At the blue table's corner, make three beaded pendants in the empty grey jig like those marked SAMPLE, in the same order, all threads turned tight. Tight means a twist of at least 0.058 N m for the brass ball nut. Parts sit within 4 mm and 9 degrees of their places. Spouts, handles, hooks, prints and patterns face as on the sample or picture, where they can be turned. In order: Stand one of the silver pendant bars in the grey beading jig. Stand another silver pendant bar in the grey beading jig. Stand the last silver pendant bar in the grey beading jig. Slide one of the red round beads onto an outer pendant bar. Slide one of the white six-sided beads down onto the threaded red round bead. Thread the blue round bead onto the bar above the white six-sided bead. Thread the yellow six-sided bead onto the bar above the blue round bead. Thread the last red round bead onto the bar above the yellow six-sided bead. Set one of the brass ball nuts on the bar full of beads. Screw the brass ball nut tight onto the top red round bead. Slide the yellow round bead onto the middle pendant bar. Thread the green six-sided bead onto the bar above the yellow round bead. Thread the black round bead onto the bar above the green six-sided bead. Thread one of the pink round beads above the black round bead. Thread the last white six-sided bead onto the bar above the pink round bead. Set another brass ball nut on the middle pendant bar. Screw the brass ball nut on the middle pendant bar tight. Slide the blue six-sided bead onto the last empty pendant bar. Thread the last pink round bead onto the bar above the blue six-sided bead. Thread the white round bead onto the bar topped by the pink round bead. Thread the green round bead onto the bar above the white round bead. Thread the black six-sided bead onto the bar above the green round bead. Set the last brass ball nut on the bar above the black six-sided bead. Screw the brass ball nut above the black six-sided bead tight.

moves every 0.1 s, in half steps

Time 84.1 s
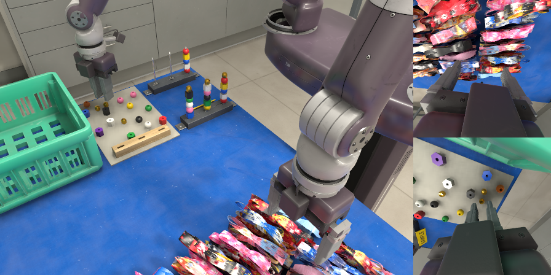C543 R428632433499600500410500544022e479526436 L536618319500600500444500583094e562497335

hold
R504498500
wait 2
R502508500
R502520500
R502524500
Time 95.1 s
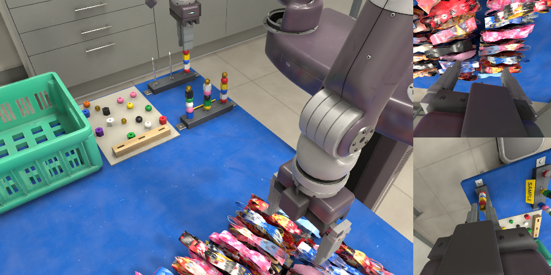C543 R484614471500600500555500416020e513495457 L536618319500600500444500583094e562497335

R502498500500392502500
R502498500500392502500
R502498500500390500500
R502500498500390500500
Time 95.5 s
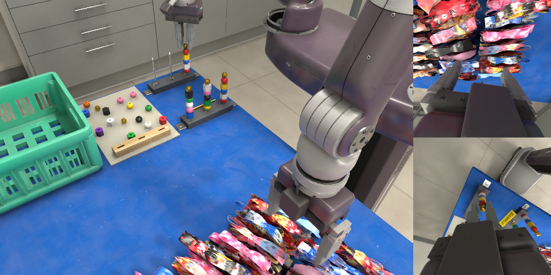C543 R484614471499600500599501484020e513495457 L536618319500600500444500583094e562497335

R502500498500392500500
R502498500500392500500
R502498500500392500500
R502498500500390500500
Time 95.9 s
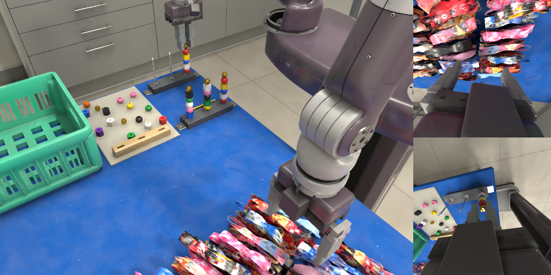C543 R484614471499600500578501562020e513495457 L536618319500600500444500583094e562497335

R502498500500390500500
R502498500500392500500
R502498500500392500500
R502498500500390500500
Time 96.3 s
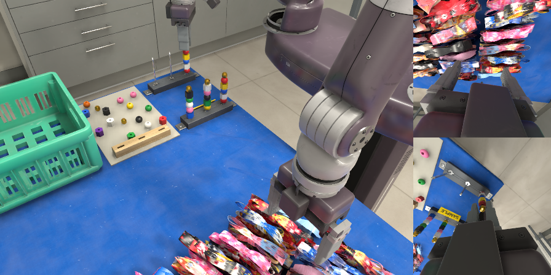C543 R483614471500600500506500600020e513495457 L536618319500600500444500583094e562497335

R504498500500390502500
R504498500500392502500
R502498500502392500500
R502498500502392500500
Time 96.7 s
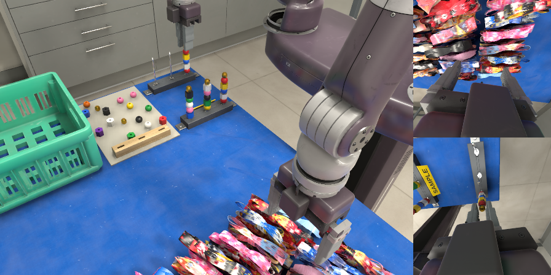C543 R484614471499600500430499572020e513495457 L536618319500600500444500583094e562497335

R502498500500392500500
R502498500500392500500
R502498500500392500500
R502498500500390500500
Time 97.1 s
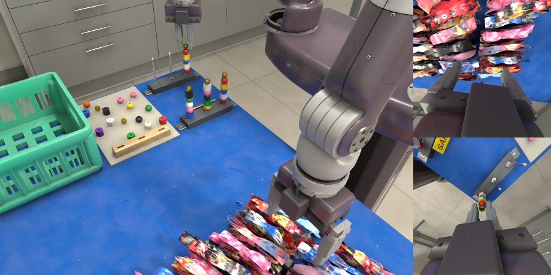C543 R484614471500600500400500497020e513495457 L536618319500600500444500583094e562497335

R502498500500390502500
R502498500500398502500
R504498500500430500500
R502498500500464500500
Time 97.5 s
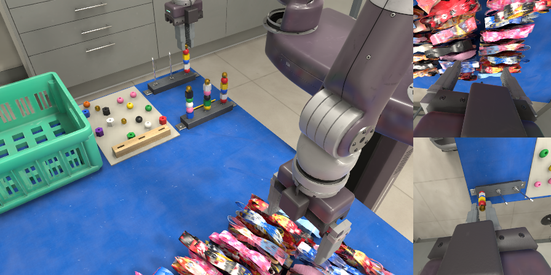C543 R484614471499600500422500438020e513495457 L536618319500600500444500583094e562497335

hold
R502498500500498500500
hold
R502498500500500500490
hold
